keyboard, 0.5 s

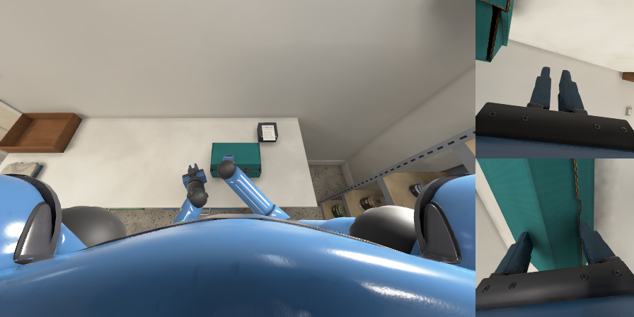R -42 754 350, 0 87 50, 0 50 -87, 73. L -220 720 317, -30 53 80, -94 0 -35, 17. Base. Head 0 63. Camera 897, 0 89 46, 100 0 0

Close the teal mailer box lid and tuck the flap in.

R> f3 s7 k5 z11
